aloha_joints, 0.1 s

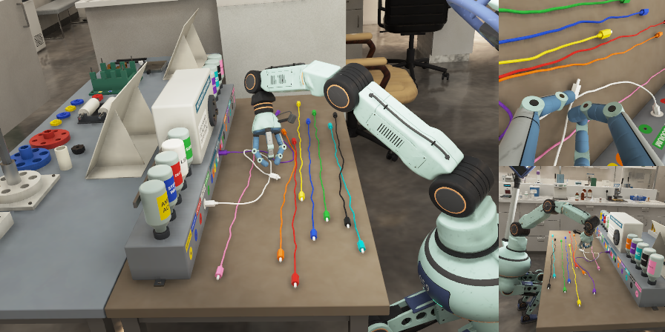R joints 62 41 57 32 104 -86, 357 -406 55, 9 56 -82, 92 28 29, 17, tips 0 -19 146, -10 -6 126, -16 9 147. Torso joints 12. Base. Camera 725 904 767, -20 -86 -47, -96 27 -9
[1.074, 0.718, 0.995, 0.563, 1.820, -1.493, 0.12, 0.000, -0.019, 0.146, -0.010, -0.006, 0.126, -0.016, 0.009, 0.147, 0.012, 0.000, 0.000, 0.000]

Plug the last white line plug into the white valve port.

[1.071, 0.713, 1.004, 0.563, 1.813, -1.492, 0.12, 0.000, -0.019, 0.145, -0.009, -0.005, 0.128, -0.016, 0.009, 0.147, 0.012, 0.000, 0.000, 0.000]
